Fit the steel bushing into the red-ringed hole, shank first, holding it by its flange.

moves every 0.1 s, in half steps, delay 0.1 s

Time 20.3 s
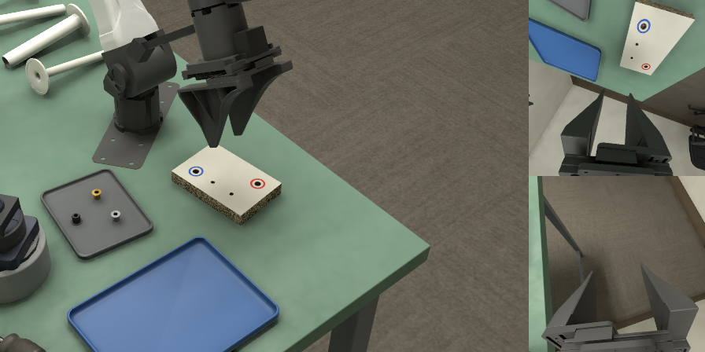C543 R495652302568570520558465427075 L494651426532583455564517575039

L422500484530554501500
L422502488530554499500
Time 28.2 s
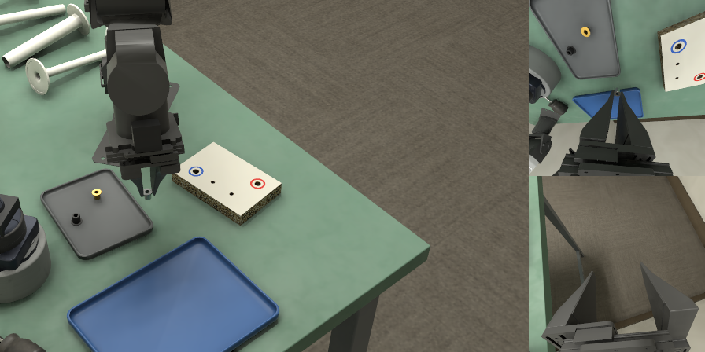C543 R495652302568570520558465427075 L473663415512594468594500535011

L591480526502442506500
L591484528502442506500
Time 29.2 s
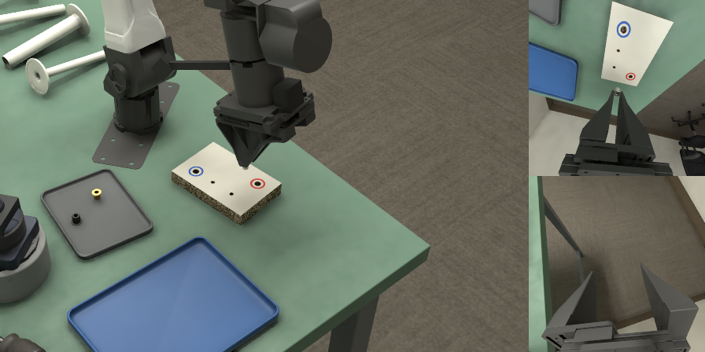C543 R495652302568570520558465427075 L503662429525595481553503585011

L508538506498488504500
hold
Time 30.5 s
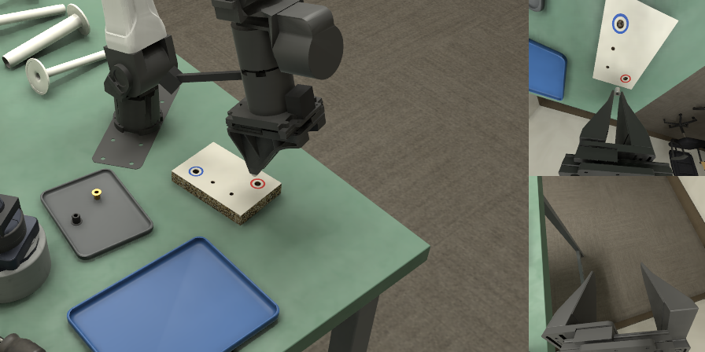C543 R495652302568570520558465427075 L506666430527595482548503587011

L526500499488494476500
L526510505487492472500
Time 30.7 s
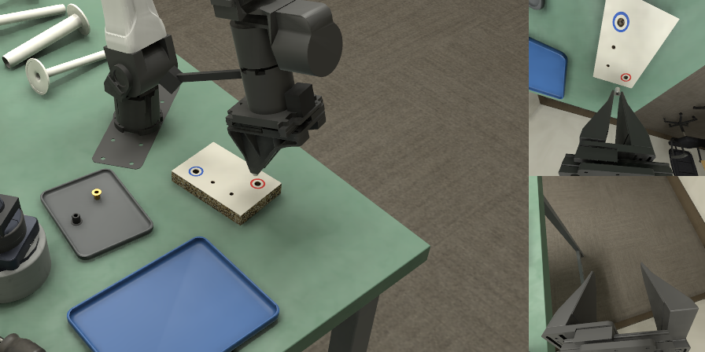C543 R495652302568570520558465427075 L506665430529594480548504587011

L522520512489492472500
L516524516489492474500
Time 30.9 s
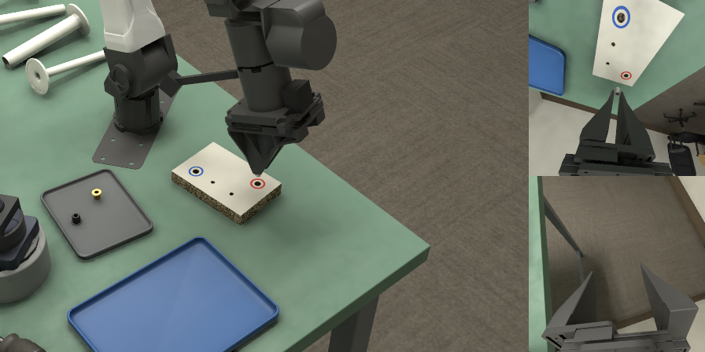C543 R495652302568570520558465427075 L507666430533592478548504588011

L512520516490494478500
L508516516492494480500
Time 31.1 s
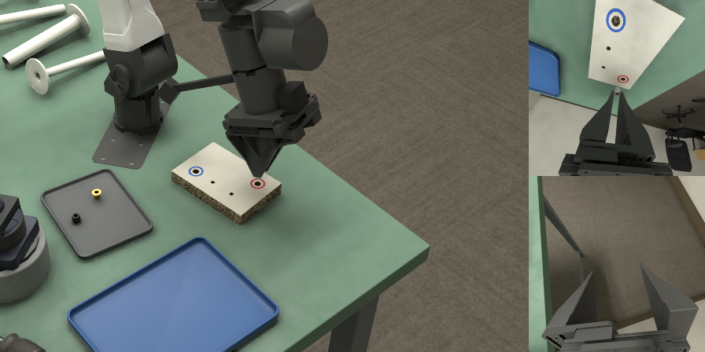C543 R495652302568570520558465427075 L507668431537590477547503588011

L506514514
hold
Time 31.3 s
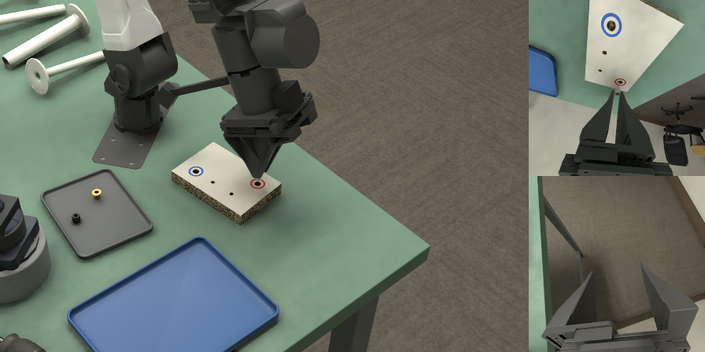C543 R495652302568570520558465427075 L507669432540588476546503589011

hold
hold
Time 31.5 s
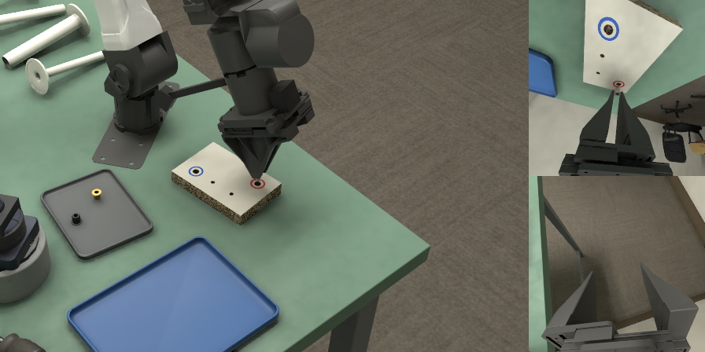C543 R495652302568570520558465427075 L507670433542587475546503589011

hold
L506502504498498496500
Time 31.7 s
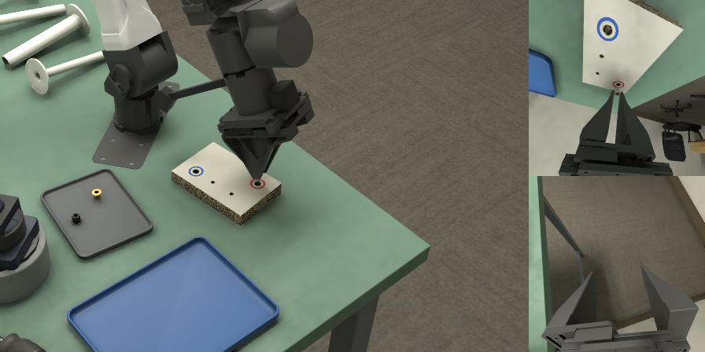C543 R495652302568570520558465427075 L507670433543587475546503589011

hold
hold
hold
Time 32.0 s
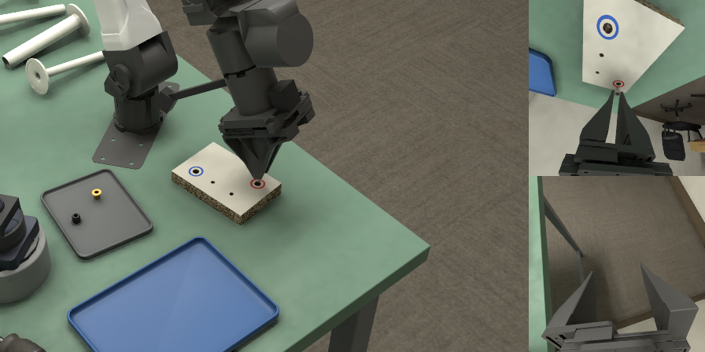C543 R495652302568570520558465427075 L507670433543587475546503589011

L504502504
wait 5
L502504502498496500500
L500508500498494502500
hold
hold
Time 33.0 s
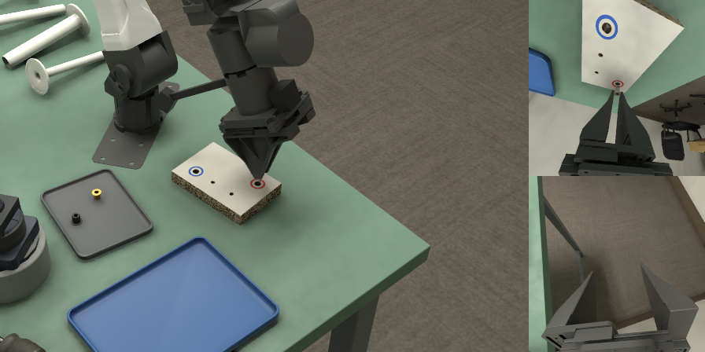C543 R495652302568570520558465427075 L507670433543587475545503589011

hold
hold
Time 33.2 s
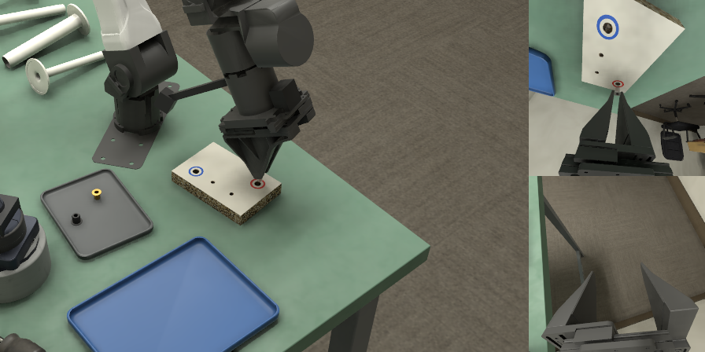C543 R495652302568570520558465427075 L507670433543587475545504589011

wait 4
L500508498500494502500
L500508498498494502500
hold
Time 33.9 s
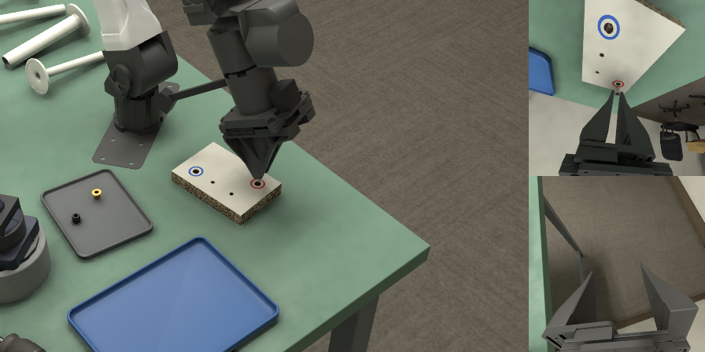C543 R495652302568570520558465427075 L507670433543587475544504590011

hold
hold
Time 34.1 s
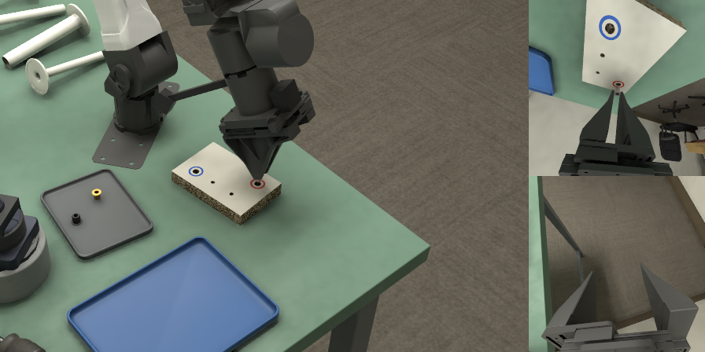C543 R495652302568570520558465427075 L507670433543587475543504590011

L502508498500496502500
hold
hold
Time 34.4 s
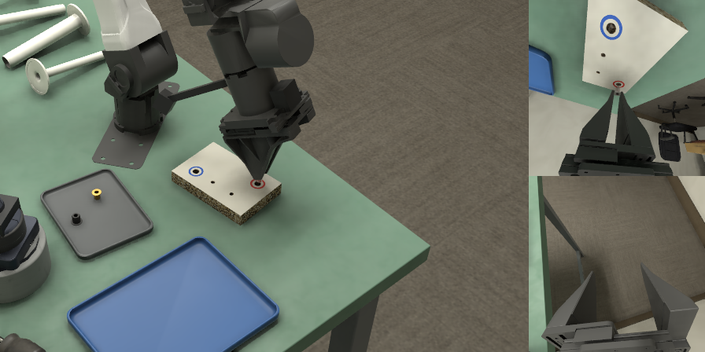C543 R495652302568570520558465427075 L507670433543587475543505590011

hold
hold
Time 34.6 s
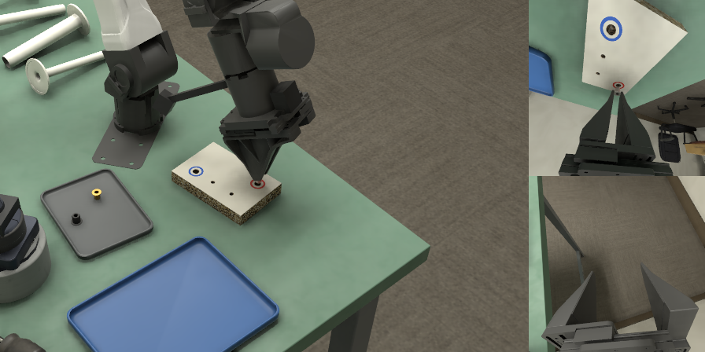C543 R495652302568570520558465427075 L507671433542587476543505590011

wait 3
L500508500500498502500
L500512502502498504500
L498516502504498506500
L498520502506498506500
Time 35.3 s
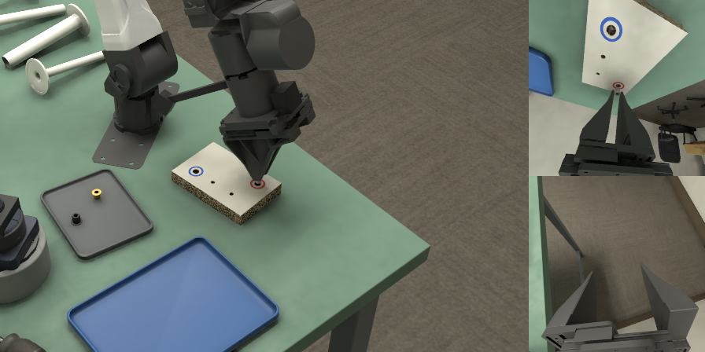C543 R495652302568570520558465427075 L507671433542587476543505590011

L498522502
L498524502502498502500
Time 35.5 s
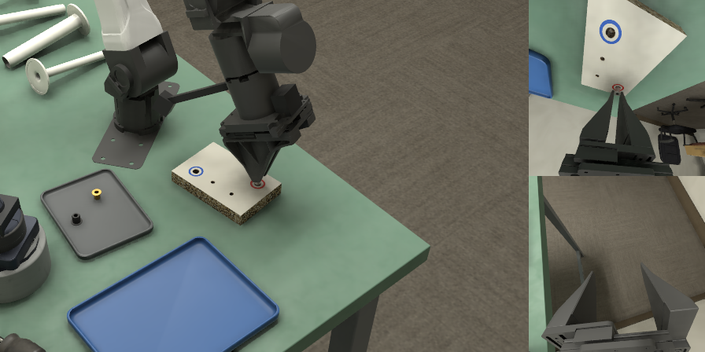C543 R495652302568570520558465427075 L506672433541588477543504590011

hold
L500518504
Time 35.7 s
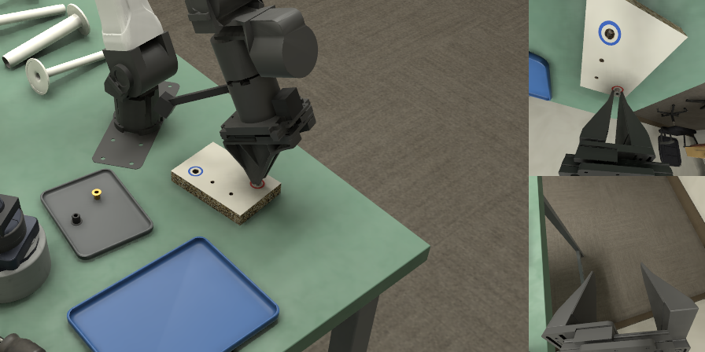C543 R495652302568570520558465427075 L506673433540589478543504590011

hold
hold
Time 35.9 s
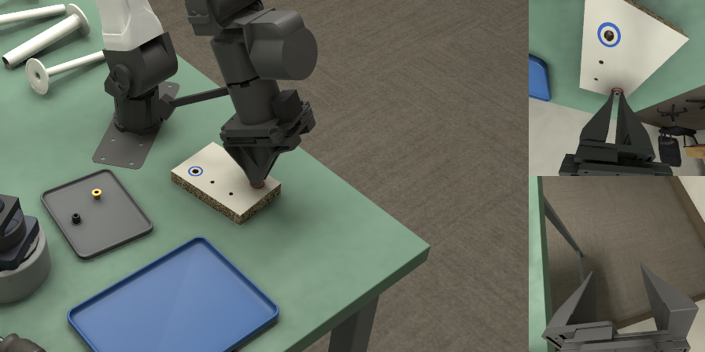C543 R495652302568570520558465427075 L506673433540589477543504590011

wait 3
L498514502500498500506
hold
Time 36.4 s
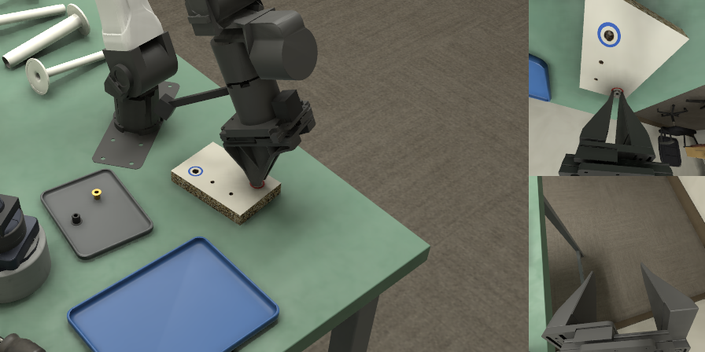C543 R495652302568570520558465427075 L506673433540589478543504590011

hold
L498514504502498502500
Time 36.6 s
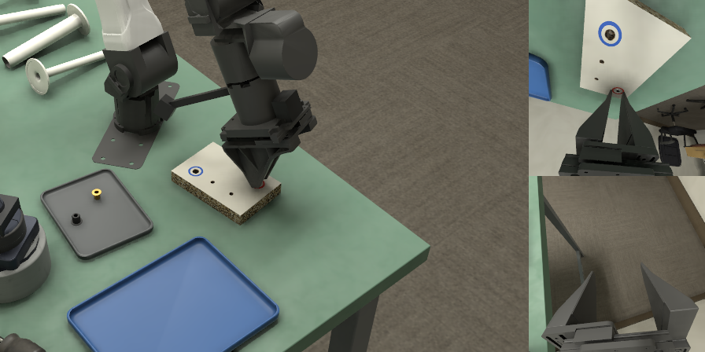C543 R495652302568570520558465427075 L507673433540589477543504590017

L500506504500498500500
L502492500496498494500
L504484500494498492497
hold
L502486500494498492497
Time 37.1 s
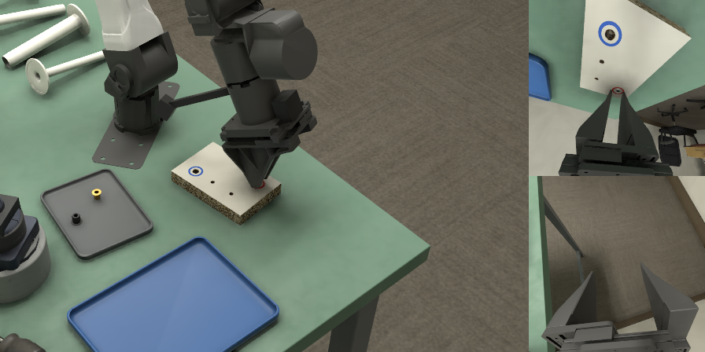C543 R495652302568570520558465427075 L507673433541588477543504590015

L500494500496498496497
L498500502498498498497
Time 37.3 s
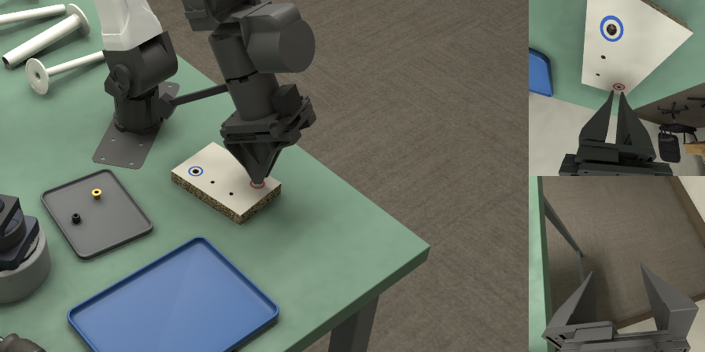C543 R495652302568570520558465427075 L507671432543587475543505590012

hold
L498502504500498500497
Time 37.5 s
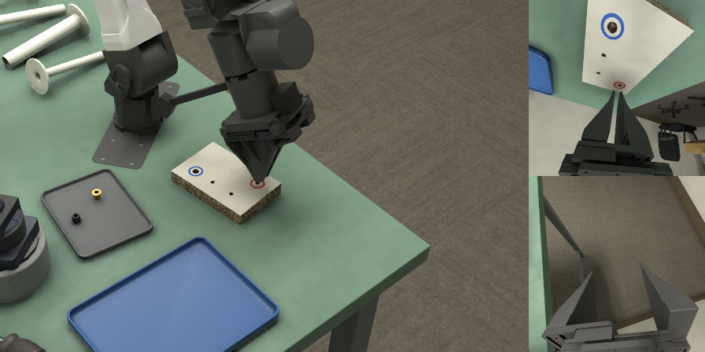C543 R495652302568570520558465427075 L507671432543586474543505590008

hold
L498508504502498502507
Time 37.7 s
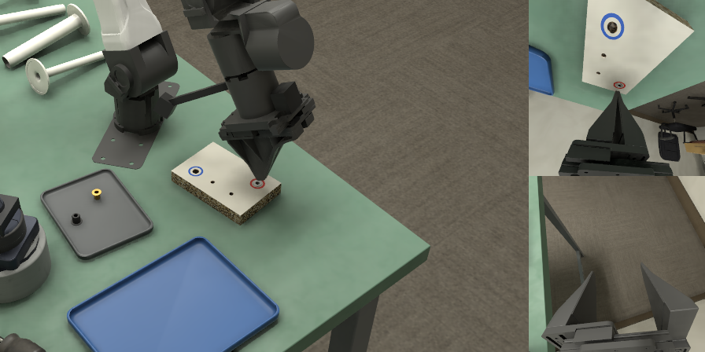C543 R495652302568570520558465427075 L507671432543586474543505590000

L496520506506498506500
L492526508508498510500
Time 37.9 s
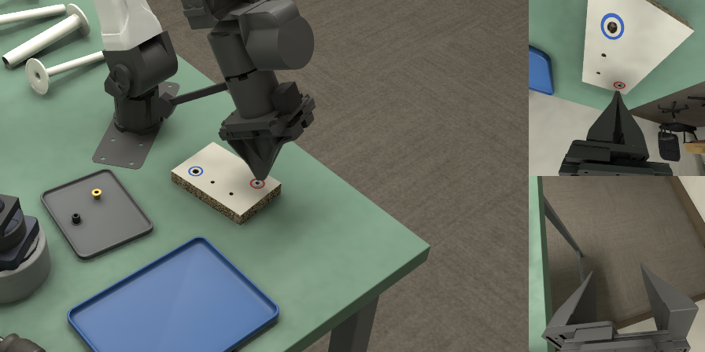C543 R495652302568570520558465427075 L507671432543586474543505590005

L490530510510498512500
L490526510
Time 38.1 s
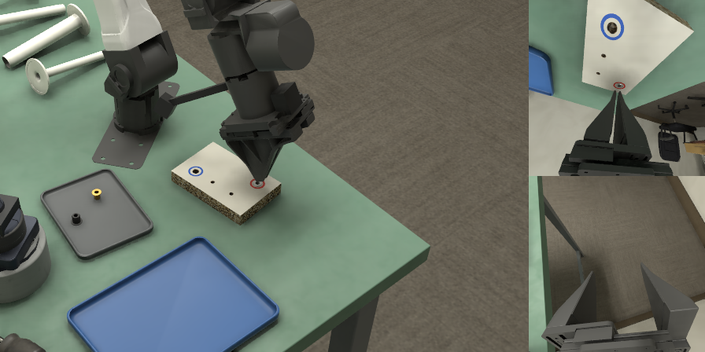C543 R495652302568570520558465427075 L507672432543587475543505590005

L492518508506498508500
hold
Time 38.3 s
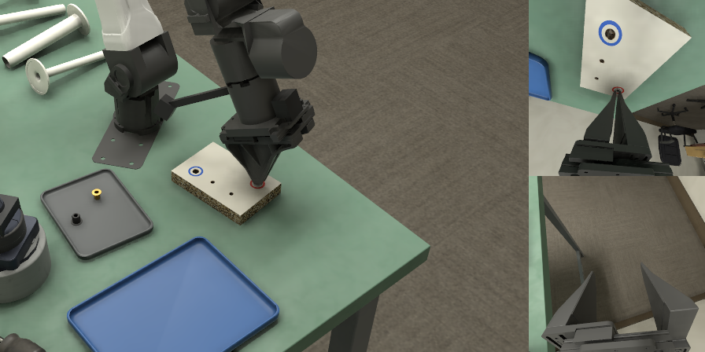C543 R495652302568570520558465427075 L507673433541588477543504590005

hold
L498486504504498502507
L502458504502496500524
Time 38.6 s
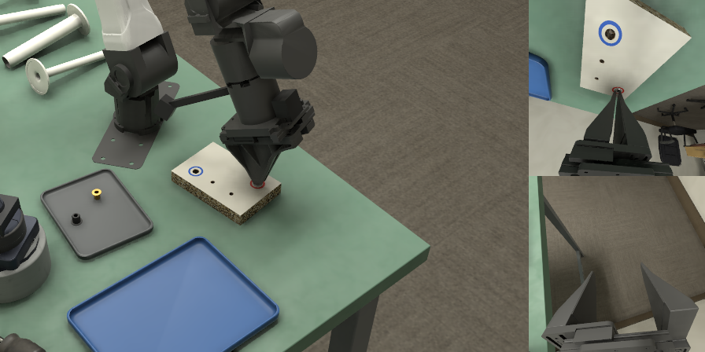C543 R495652302568570520558465427075 L507673433540588477543504590005

L504420506500496498500
L506384506500496498512
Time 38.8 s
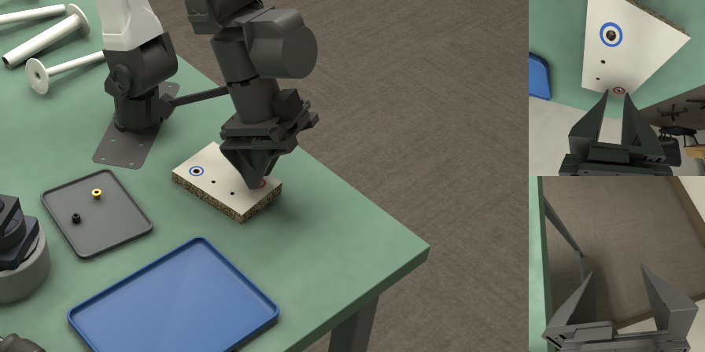C543 R495652302568570520558465427075 L506673433540589478543504590029

L506366504
L500374510498496496500
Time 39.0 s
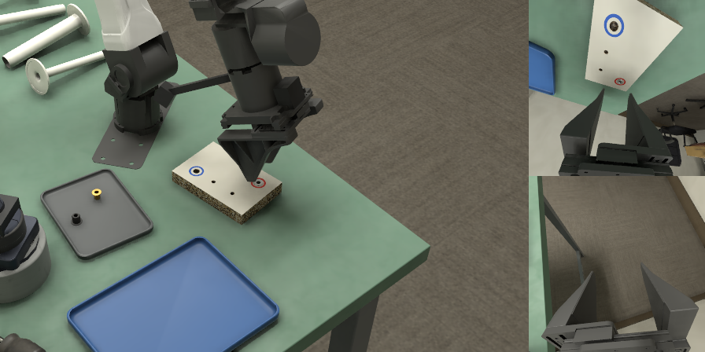C543 R495652302568570520558465427075 L508666432541588477542504590040

L488414518
hold
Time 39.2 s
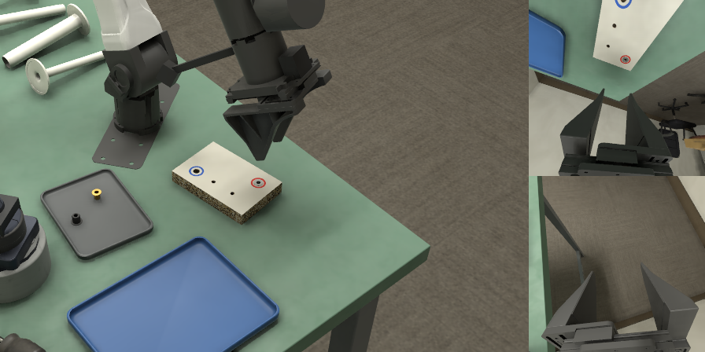C543 R495652302568570520558465427075 L509656431544586474543506590040

hold
hold
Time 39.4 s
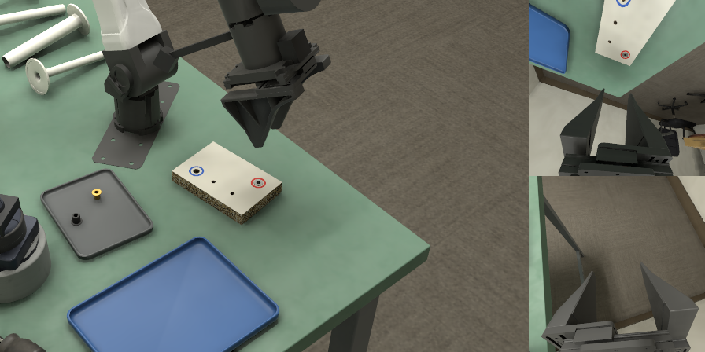C543 R495652302568570520558465427075 L508653432543587475543505590040

L494490512
hold
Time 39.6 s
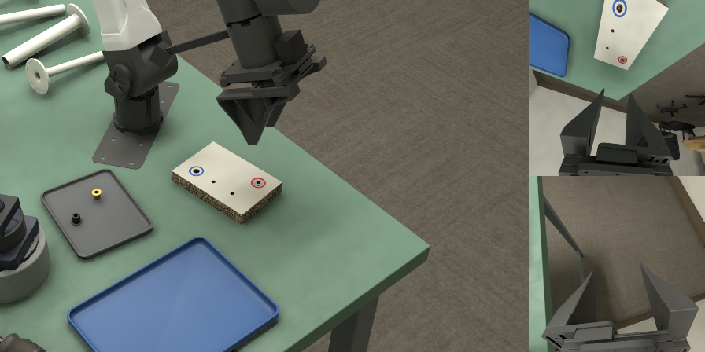C543 R495652302568570520558465427075 L507654433541588477542504590040

hold
hold
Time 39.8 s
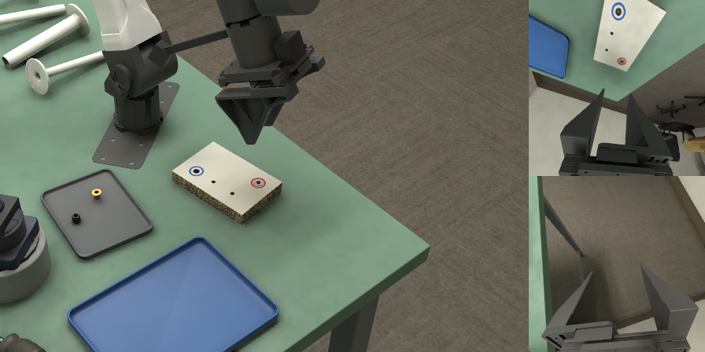C543 R495652302568570520558465427075 L506654434540589477542504590040

L506486502
hold
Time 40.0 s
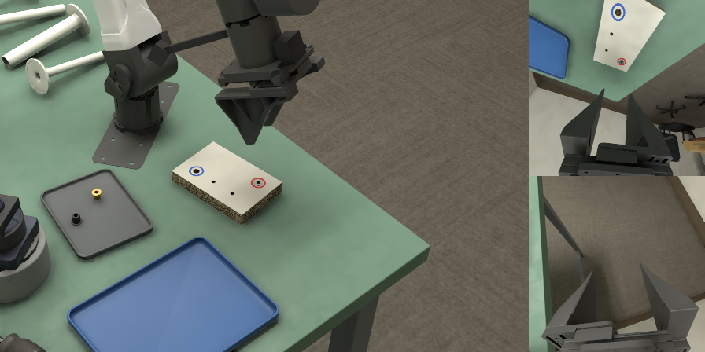C543 R495652302568570520558465427075 L506654434540589477542504591040

hold
hold
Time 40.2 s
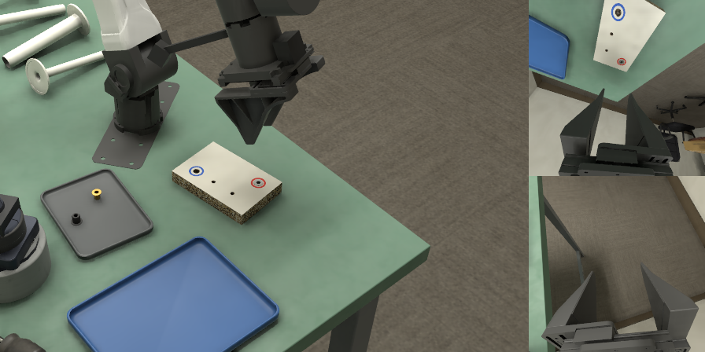C543 R495652302568570520558465427075 L506654434540589477542504591040

hold
hold
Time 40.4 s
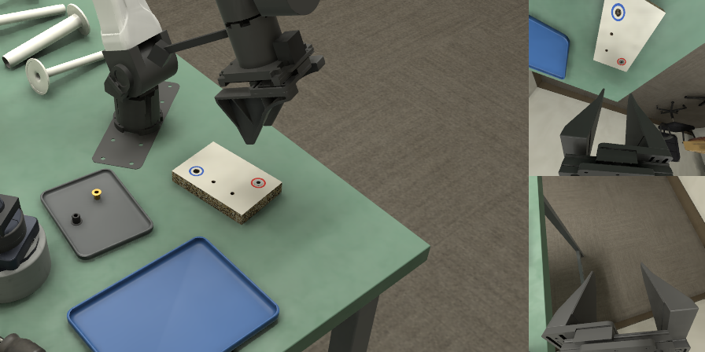C543 R495652302568570520558465427075 L506654434540589477542504591040

done
